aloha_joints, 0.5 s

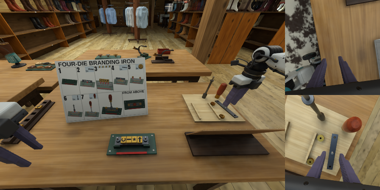R joints 92 68 -88 67 -91 94 -7, 486 -547 57, 1 0 -100, 10 -100 0, 42. L joints 108 75 -95 128 101 -97 -45, 340 310 97, 0 0 -100, 99 -13 0, 38. Torso joints 243. Base. Head -9 39. Camera 155 -13 443, 77 -12 -63, -15 -99 0
[1.881, 1.311, -1.656, 2.228, 1.763, -1.690, -0.780, 0.30, 1.614, 1.185, -1.540, 1.162, -1.580, 1.635, -0.122, 0.33, 0.243, 0.000, 0.000, 0.000, -0.155, 0.680]

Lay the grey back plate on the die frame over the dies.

[1.881, 1.311, -1.656, 2.228, 1.763, -1.690, -0.780, 0.30, 1.542, 1.201, -1.545, 1.177, -1.563, 1.540, -0.120, 0.11, 0.243, 0.000, 0.000, 0.000, -0.155, 0.680]
